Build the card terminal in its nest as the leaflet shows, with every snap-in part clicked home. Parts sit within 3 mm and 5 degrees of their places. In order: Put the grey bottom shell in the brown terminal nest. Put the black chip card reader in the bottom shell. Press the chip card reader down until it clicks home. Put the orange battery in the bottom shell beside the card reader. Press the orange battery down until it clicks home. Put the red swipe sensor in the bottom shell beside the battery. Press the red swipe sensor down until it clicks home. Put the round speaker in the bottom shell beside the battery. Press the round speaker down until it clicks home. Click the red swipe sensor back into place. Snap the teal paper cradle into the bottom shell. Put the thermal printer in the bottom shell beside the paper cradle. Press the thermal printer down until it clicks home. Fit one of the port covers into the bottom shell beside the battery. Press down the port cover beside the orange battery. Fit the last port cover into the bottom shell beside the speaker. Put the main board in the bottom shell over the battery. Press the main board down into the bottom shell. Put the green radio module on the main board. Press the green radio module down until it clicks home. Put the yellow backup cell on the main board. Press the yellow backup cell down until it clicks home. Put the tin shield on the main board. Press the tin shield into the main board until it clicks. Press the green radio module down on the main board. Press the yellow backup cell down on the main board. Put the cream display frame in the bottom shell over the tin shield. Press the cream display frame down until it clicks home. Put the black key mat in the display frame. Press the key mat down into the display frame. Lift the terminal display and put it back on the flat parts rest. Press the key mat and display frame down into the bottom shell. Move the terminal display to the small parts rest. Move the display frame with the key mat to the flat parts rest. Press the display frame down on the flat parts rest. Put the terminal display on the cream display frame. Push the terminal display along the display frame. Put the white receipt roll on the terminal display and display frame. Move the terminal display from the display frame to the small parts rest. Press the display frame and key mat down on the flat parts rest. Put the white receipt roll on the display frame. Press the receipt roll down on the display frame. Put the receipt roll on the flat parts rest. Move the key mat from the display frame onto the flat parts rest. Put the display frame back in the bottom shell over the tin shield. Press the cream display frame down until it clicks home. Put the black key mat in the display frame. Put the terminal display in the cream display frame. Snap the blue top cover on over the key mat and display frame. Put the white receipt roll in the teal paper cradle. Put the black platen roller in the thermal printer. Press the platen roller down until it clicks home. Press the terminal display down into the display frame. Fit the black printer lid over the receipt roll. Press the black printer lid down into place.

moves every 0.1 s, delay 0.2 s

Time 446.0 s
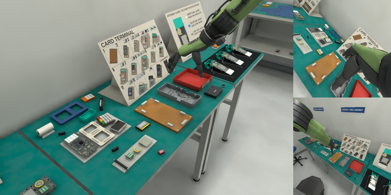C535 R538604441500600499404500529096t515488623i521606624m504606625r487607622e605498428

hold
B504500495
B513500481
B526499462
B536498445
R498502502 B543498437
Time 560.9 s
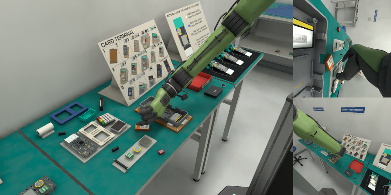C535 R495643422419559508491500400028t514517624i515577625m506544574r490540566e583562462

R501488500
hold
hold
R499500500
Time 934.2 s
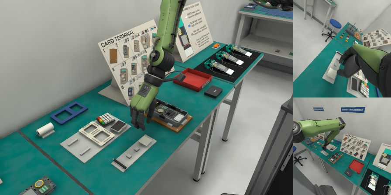C535 R502630400500600499438499422022t515528624i524565625m506565625r490540566e532526464

Rt500468498i495529497m499487461
Rt500478496i495515497m501496474
Rt500489497i496508497m501499488
Rm501499494
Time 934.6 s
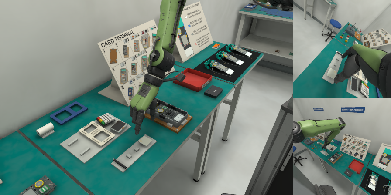C535 R502630400500600499438499422057t515499626i519598626m505544590r490540566e532526464

Rm500500495
B499500501
B492500511
B480500528
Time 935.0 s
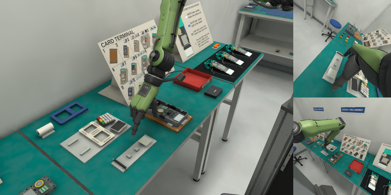C535 R502630400500600499438499422072t515488623i515606623m506543576r490540566e532526464

R501498500 B467499543
B459499549
R503498501 B458499550
B464499544
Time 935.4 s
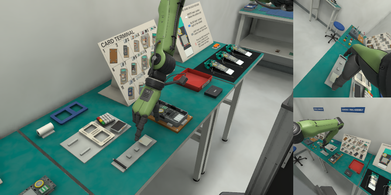C535 R505630393501600499445500417072t515488623i515606623m506543574r490540566e530526460

B476500531
R497502498
hold
hold
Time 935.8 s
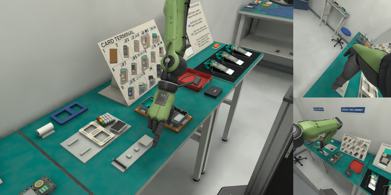C535 R516630388500600499456499410072t515488623i515606623m506543574r490540566e531526457

hold
hold
hold
hold
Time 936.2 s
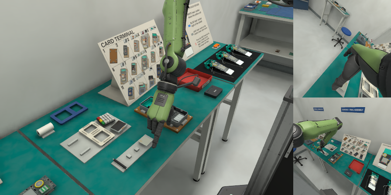C535 R516630388501600499456500410072t515488623i515606623m506543574r490540566e531526457

hold
hold
hold
hold
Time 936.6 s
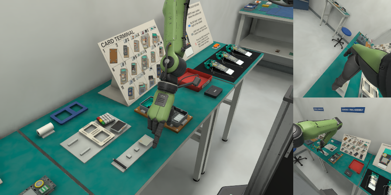C535 R516630387501600499456499410072t515488623i515606623m506543574r490540566e531526457

hold
R495500501500503501500t500505502i500495502
R489499502499507503500t500509501i500489502
R482499504499511505500t500508501i500491502
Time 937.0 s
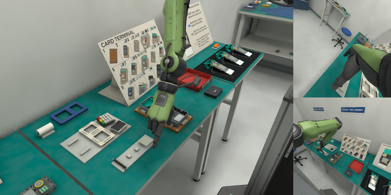C535 R516630387501600499456499410072t515488623i515606623m506543574r490540566e531526457

R478498506499514506500t500505501i500491501m500500499r500500499
R477498508498515505500t500500501i500498500m501500500r500500501
R478499508498516505500t500507500i500494497r500500501
R479500509498516505500i500491490
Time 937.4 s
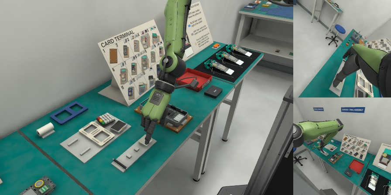C535 R509630388495600498444495417058t515496624i515595626m506543574r490540566e534529460

R479500510498516505500i501488484
R481499510498516505500t500504496i501491486m499500500
R484499510498516504500t500509490i500497493
R486500510498516503500t501512483i500499497
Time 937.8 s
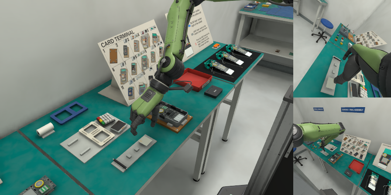C535 R499630391488599497427489432044t515503625i516582616m507543574r490540567e538536464

R486500510498517503500t501511494i500496498m500500499r500500499
R488502510498517503500t499497502i500500499m501500500
R490503510498517503500t500500497
R491503510498516502500t499502496i500497499m500500499
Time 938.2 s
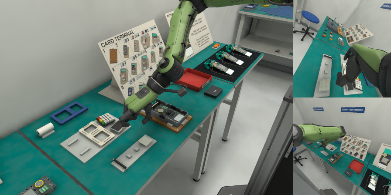C535 R492630395483598498414484452029t516516611i516577607m506543574r490540566e542542466

R493503510498516501500t500511496i501491498m500500497r500500497
R495504509498517501500t499499499i500499500m499500500r500500501
R497506508498517500500t500497496i499505501m500500502r500500501
R498506507498516500500t500496497
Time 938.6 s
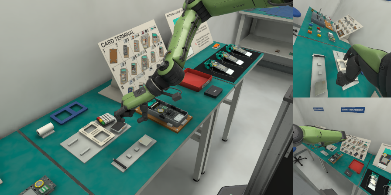C535 R488631399480598499406480474024t516518610i517573606m506543573r490540565e547551466

R499506507498516499500
R500507506497517499500
R502508505497517498500
R504509503498516498500
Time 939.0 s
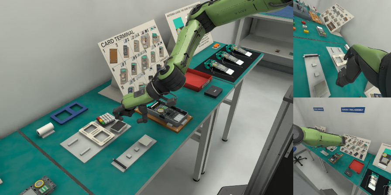C535 R487634402480598501402480498029t516516607i516578607m506543575r490540566e552561464

R506509502498516497500
R508510501498516497500
R510511499498516496500
R512511496498516495500
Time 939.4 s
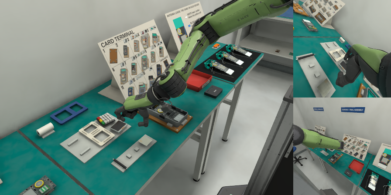C535 R488637403484599502404484522029t516516607i516578607m506543575r490540566e556570460

R514511493497516495500
R516511491497515494500
R517511489498514494500
R516509490498512494500
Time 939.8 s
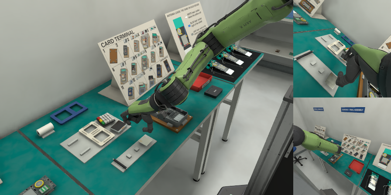C535 R493642402491600501411491544029t516516607i516578607m506543575r490540566e560580453

R512507492499509495500
R507504496
hold
R501500500500500500500
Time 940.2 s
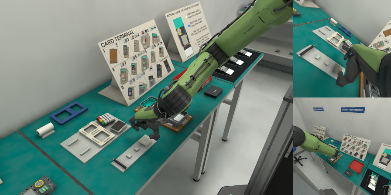C535 R499646398499600499419500559029t516516607i516578607m506543575r490540566e564586446

hold
R500501499
R500506499e500505499
R500512500e500513500
R500518500e500518500
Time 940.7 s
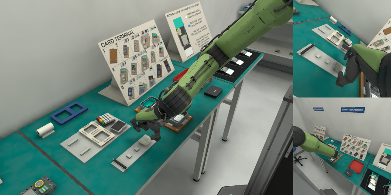C535 R500646398500600499420500560029t516516607i516578607m506543575r490540566e564587445

R500517500e500517500
R500511499
hold
hold
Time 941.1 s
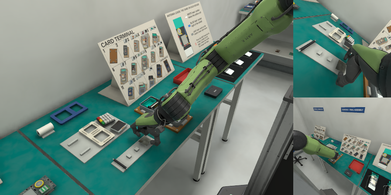C535 R499653398500600499420500560029t516516607i516578607m506543575r490540566e564593445

hold
hold
hold
R501501500
R501502500e500504501
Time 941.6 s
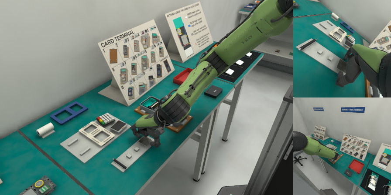C535 R499654397500600499420501560029t516516607i516578607m506543575r490540566e564594445

R500503500
R500504500
R500503499e500504500
R500504499
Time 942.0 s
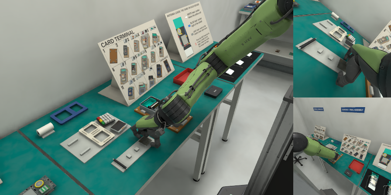C535 R499654398500600499420500560029t516516607i516578607m506543575r490540566e564595445

hold
R500500501
Rt501499500
hold
